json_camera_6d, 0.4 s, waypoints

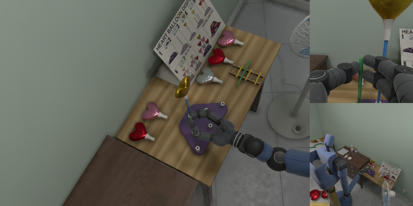R 157 68 1435, -83 -38 41, 52 -80 30, 3, tips 0 -14 176, 15 11 178, -15 12 178. Base. Camera 1526, -16 -43 -89
{"arm": {"position": [0.157, 0.068, 1.435], "rotation": [-0.212, -0.459, -0.863, 0.516, -0.802, 0.301], "gripper": 0.003, "thumb": [0.000, -0.014, 0.176], "index": [0.015, 0.011, 0.178], "middle": [-0.015, 0.012, 0.178]}, "base": [0.000, 0.000, 0.000]}

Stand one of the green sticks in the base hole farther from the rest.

{"arm": {"position": [0.159, 0.073, 1.444], "rotation": [-0.212, -0.457, -0.864, 0.516, -0.803, 0.298], "gripper": 0.000, "thumb": [0.000, -0.003, 0.171], "index": [0.015, 0.002, 0.175], "middle": [-0.015, 0.004, 0.174]}, "base": [0.000, 0.000, 0.000]}
